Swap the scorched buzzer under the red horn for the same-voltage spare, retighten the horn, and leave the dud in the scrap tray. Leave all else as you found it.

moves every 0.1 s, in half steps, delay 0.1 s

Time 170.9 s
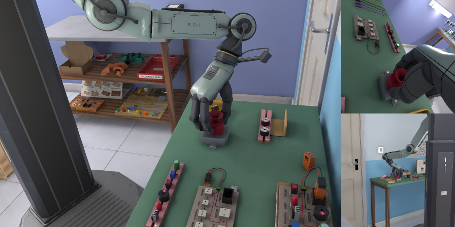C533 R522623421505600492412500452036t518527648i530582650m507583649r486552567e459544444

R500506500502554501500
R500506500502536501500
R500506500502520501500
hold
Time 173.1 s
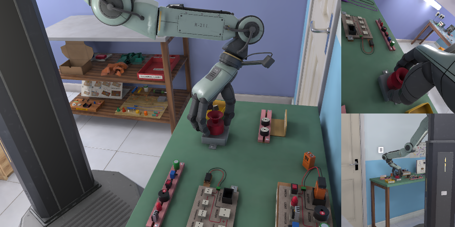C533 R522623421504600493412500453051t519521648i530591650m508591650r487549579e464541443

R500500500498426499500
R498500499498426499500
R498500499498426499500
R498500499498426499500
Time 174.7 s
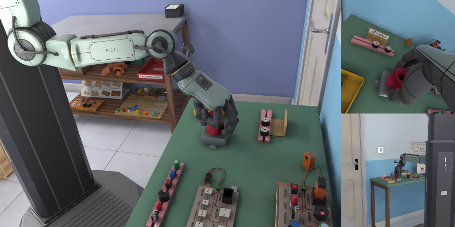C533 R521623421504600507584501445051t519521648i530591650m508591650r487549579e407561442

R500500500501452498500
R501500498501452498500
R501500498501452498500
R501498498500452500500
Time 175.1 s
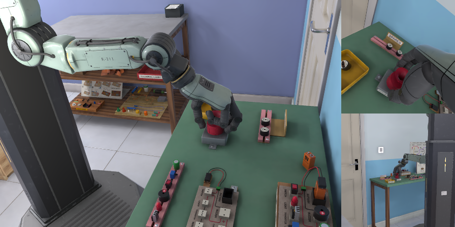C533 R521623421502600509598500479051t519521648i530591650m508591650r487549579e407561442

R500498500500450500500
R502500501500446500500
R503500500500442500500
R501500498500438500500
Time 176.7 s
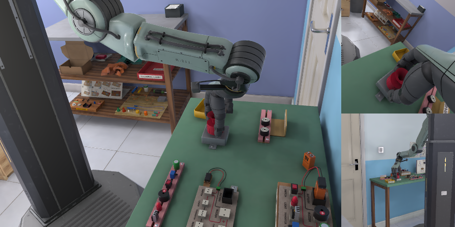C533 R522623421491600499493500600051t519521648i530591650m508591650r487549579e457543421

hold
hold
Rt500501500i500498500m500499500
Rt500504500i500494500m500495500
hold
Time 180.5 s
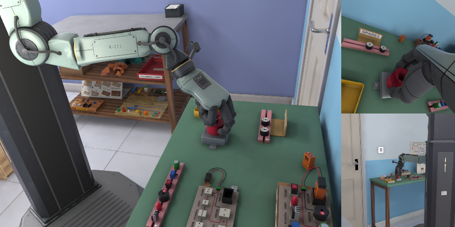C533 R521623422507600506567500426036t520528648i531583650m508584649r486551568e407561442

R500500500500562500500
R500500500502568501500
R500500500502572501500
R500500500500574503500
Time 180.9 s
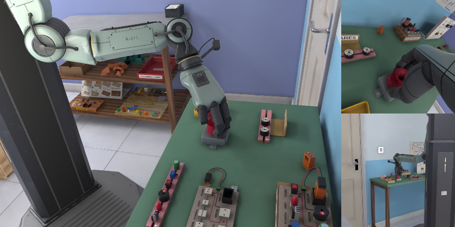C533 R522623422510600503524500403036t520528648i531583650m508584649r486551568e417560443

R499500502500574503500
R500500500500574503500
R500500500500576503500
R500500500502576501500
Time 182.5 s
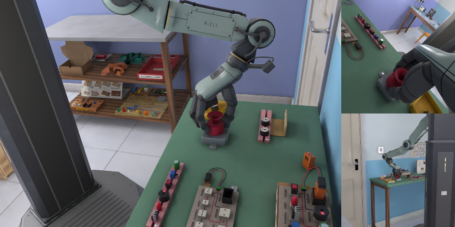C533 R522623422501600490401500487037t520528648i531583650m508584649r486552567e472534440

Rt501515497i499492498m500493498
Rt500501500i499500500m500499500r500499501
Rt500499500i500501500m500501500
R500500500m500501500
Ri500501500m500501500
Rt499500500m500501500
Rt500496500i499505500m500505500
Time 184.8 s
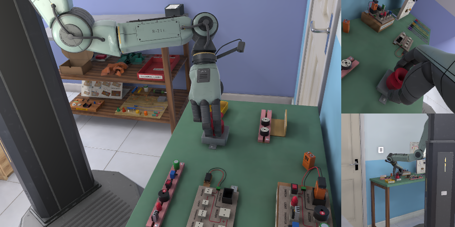C533 R521623422508600499485500401051t520521649i530591650m508591650r487548580e434556446

R501500498500426497500
R500500497500428497500
R500500500500432497500
R501500498501436498500
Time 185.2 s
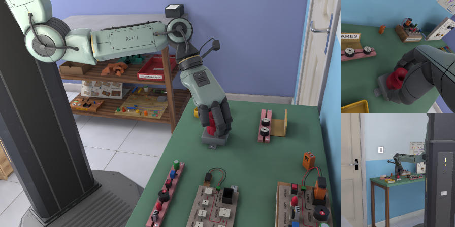C533 R521623421507600504539500408051t520521649i530591650m508591650r487548580e417560443

R501502498501440498500
R501502498501444498500
R501500498501448498500
R501500498501450498500
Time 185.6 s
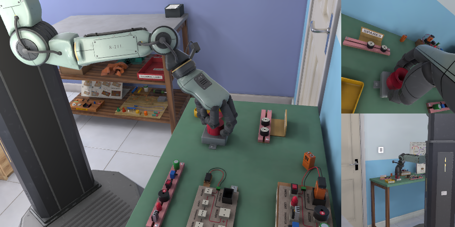C533 R521623421505600507576501435051t520521649i530591650m508591650r487548580e408561442

R503500500501452498500
R500500500501454498500
R500500500501454498500
R501500498501452498500
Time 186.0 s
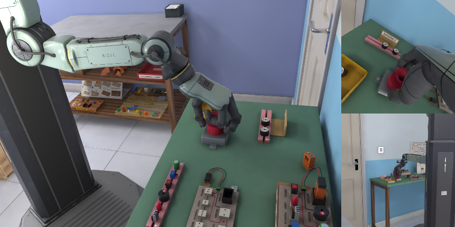C533 R522623422503600508592501462051t520521649i530591650m508591650r487548580e406561442

R501500498500450500500
R501500498500450500500
R500500500500448500500
R501498498500444500500
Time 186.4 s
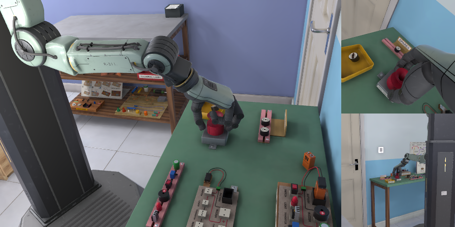C533 R521623422499600509600500504051t520521649i530591650m508591650r487548580e410561440

R501500498500440500500
R503500500500436500500
R502500501500432500500
R500500500500428500500
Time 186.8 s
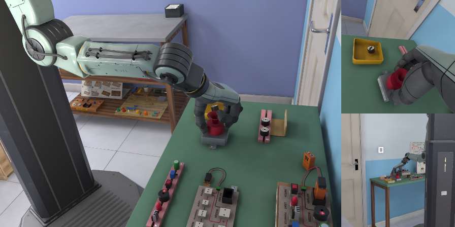C533 R522623422496600507587500549051t520521649i530591650m508591650r487548580e420559435

R500500500500426503500
R500500500500426503500
R502500501499426502500
R502500501499426502500
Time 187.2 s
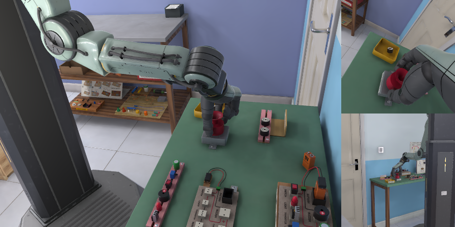C533 R522623422493600505554500584051t520521649i530591650m508591650r487548580e436554427

R500500500500426503500
R499500502500426503500
R499500502499426502500
R500500500499428502500
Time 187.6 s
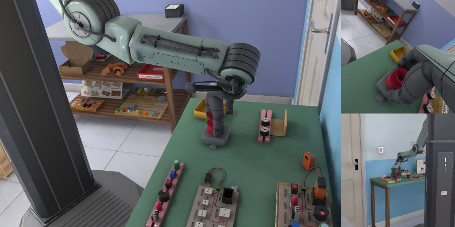C533 R522623422492600500494500600051t520521649i530591650m508591650r487548580e455544422

R500498503499430502500
R499498502499440502500
R500500500497458500500
R500500500497474500500
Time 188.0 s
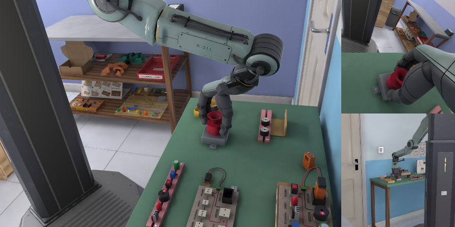C533 R522623422492600496448500585051t520521649i530591650m508591650r487548580e470533422

R500498500500488500500
R499498502
hold
hold
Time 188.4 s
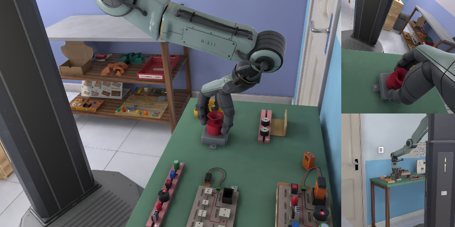C533 R522623422493600495441500581051t520521649i530591650m508591650r487548580e473531423

Rt500502500i500496500m500497500
Rt500505500i500494500m500495500
hold
Rt500504500i500494500m500495500
Rt500499500i500494500m500495500
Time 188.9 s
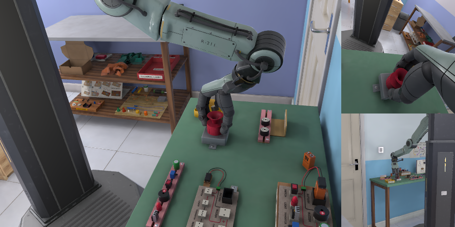C533 R522623422493600495441500581043t520524649i530586650m508587650r487548580e473531423

Ri500494500m500495500
Rt500504499i500497499m500499499
Rt501521496i499491497m500493497r500500498
Rt503536490i498484495m499486495r500500496
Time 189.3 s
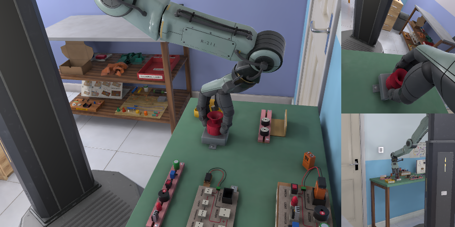C533 R521623422493600495441500581041t520523649i531583651m508583650r487548580e472531423

R501500498t504542486i498479493m499482493
R500500500500502500500t504540486r500500496
R500500500500508500500t504540486i497478493m500481493r500500497
R500500500500516500500r500500497
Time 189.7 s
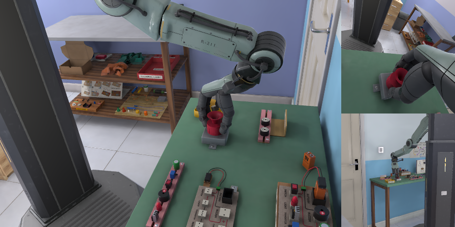C533 R522623422493600495443500582036t520527648i532582650m508583649r487548575e473531423

R500500500500528500500r500501497
R498500499500542500500
R500500497500554500500r500501497
R500500497500562500500
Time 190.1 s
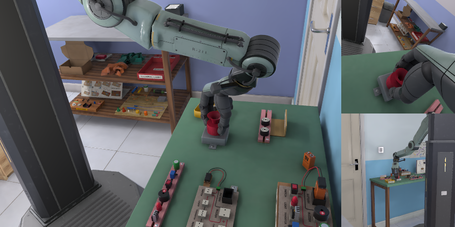C533 R522623422492600497465500594036t519527648i531582650m508583649r487549571e467535422

R500500497500568500500r500501497
R498500499500572500500
R498500499500572500500
R498500499501572498500t506540486r500502499
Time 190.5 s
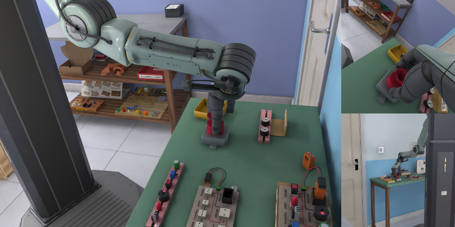C533 R522623421491600501517500599036t518527648i531582650m508583649r486550568e452546422

R498500499501572498500
R498500499500572500500
R498500499500572500500
R498500499498572499500
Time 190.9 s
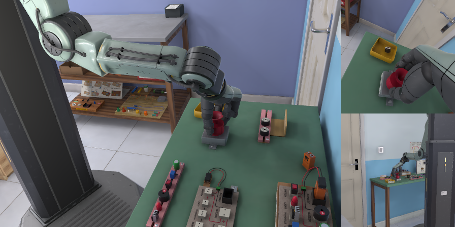C533 R522623421492600506566500576036t519527648i531582650m508583649r486552567e435555427

R498500499498572499500
R497500500498570499500
R497500500500566500500
R497500500500564500500
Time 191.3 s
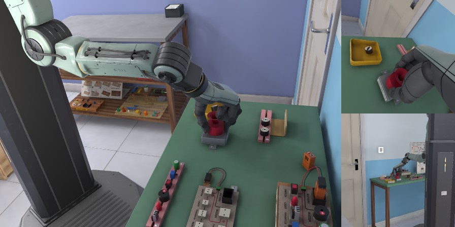C533 R522623421497600509595500531036t519527648i531582650m508583649r486552567e419560435

R497500500498558499500t507540486
R497500500498552499500
R497500500498550499500
R497500500499548502500
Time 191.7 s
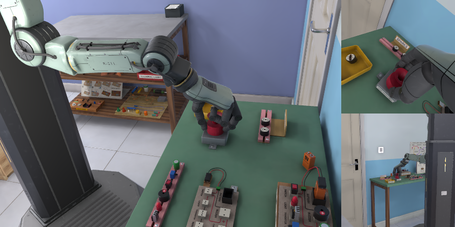C533 R522623421501600510599500489036t519527648i531583650m508583649r486552567e409561440

R499502502499548502500
R499502502498548499500
R499500502498546499500
R499500502499546502500
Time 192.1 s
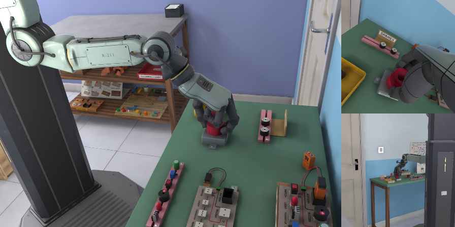C533 R522623421505600509589500454036t520527648i531583650m508583649r486552567e406561442

R499502502499548502500
R499500502499552502500
R499500502499554502500
R499500502499558502500
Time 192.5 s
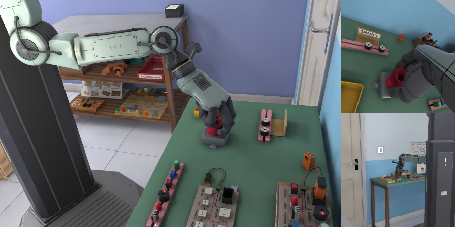C533 R521623421507600507565501424036t520527648i531583650m508583649r486552567e408561442

R499500502499564502500
R500500503499568502500
R500500503499570502500
R500500503499570502500
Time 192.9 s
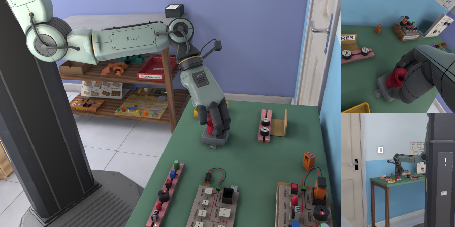C533 R521623421509600502521500402036t519527648i531582650m508583649r486552567e418560444

R499500502499568502500
R500500500502562501500t509540486
R500500500502552501500
R497500500500540503500t514540486m498479492
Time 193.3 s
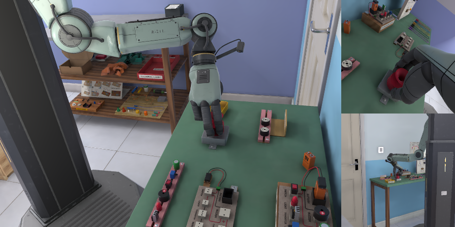C533 R522623421510599498474501404036t512528648i532581650m509585650r486552567e433556446

R494500501500528503500t518540486m497478492
R493500502500518503500t521540486m497477491
Rt523540486
R492500501500506500500t525540486i495480494m498476491
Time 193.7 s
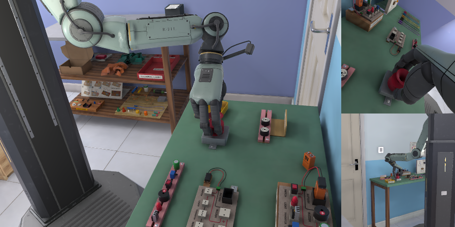C533 R522623421508600496459500409034t508529647i533580650m509586650r486552567e441554446

hold
Rt527541485i495480493
Rt516523495i497489497m498486496
Rt501502500i500499500m500499500
Rt499500500i500501500m500501500
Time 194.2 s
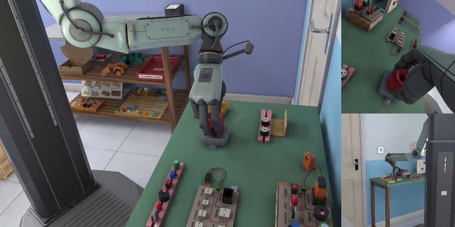C533 R522623421509600496460500409035t509528647i533580650m509585650r486552567e441554446

Rt500499500
Ri499500499
Rt500500499i499500500m500501500
Rt500496499i499503499m500505500
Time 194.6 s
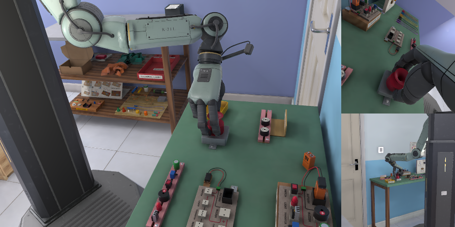C533 R521623421509600496457500410039t508526647i534583650m509586650r486552567e441554446

Rt505492501i499509500m500508500r500498505
Rt509490501i499513499m499510499r500497508
Rt509494502i498510500m499506500r500497508
Ri498504500m499502500r500499506
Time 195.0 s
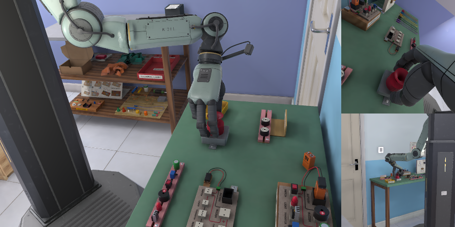C533 R521623421508600496457500410057t515518648i532593650m509595650r487549573e441554446

Rm500499500r500499505
R500496500500498500500t502501500i500499500m500498500
R500488500500494500500i500499500
R500474500500488500500
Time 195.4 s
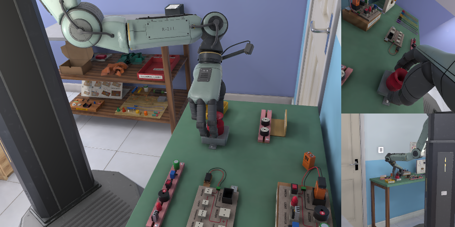C533 R521623421508600496458500409059t519517649i531595650m508595650r487548579e441554446

R500456500500480500500
R496444499500474500500
R492438501500472497500
R480440503498472493500
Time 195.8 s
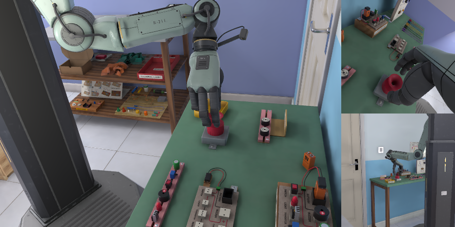C533 R521614421509600497471500404058t519518649i531594650m508595650r487548580e435556446

R465446506495474486500
R453452510493476482500
R444454511493478480500
R440458510491480478500
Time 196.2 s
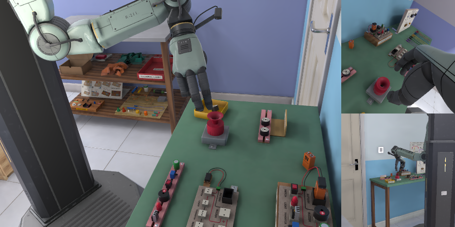C533 R513600423520598497492498400058t519518649i531594650m508595650r487548580e419560445

R443460510490480480500
R454468508492484484500
R469478504494490488500
R483488502496494492500
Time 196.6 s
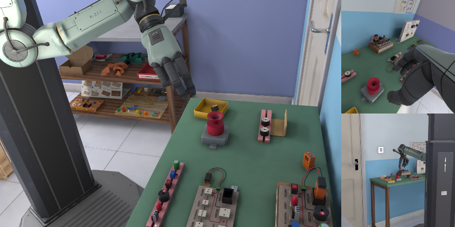C533 R503592425534594494505492400058t519518649i531594650m508595650r487548580e397561442

R493496502
hold
hold
hold
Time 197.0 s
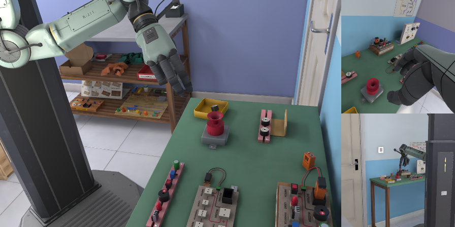C533 R501591425537593493507490401058t519518649i531594650m508595650r487548580e392561441

hold
hold
hold
hold
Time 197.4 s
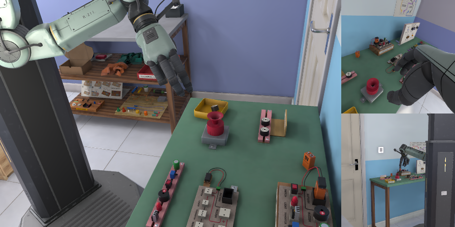C533 R501591425536593494507491401058t519518649i531594650m508595650r487548580e393561441

hold
hold
hold
hold
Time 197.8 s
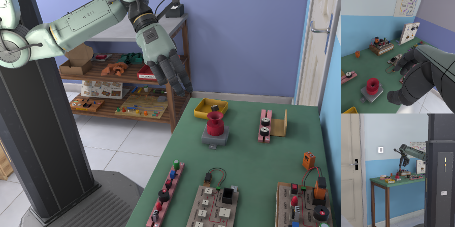C533 R501591425536593494507491401058t519518649i531594650m508595650r487548580e393561441

done
